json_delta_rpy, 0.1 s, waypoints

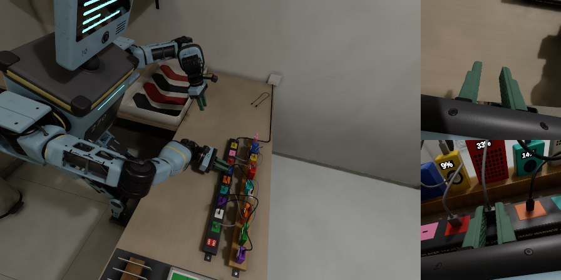R 657 4 39, 96 -2 -27, -2 -100 0, 14. L 469 233 171, 31 -2 -95, -9 -100 -1, 26. Base. Camera 637 -519 767, -10 67 -73, 97 24 9

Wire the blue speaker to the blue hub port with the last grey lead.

{"right": {"position": {"x": -1.6, "y": 0.8, "z": -10.0}, "rotation": {"roll": -0.1, "pitch": 1.6, "yaw": 0.3}, "grip": 0.00}, "left": {"position": {"x": 1.6, "y": -0.1, "z": -0.2}, "rotation": {"roll": 0.0, "pitch": 0.1, "yaw": 0.0}}, "base": {"forward": 0.3, "left": 0.0, "turn_left": 0.0}}
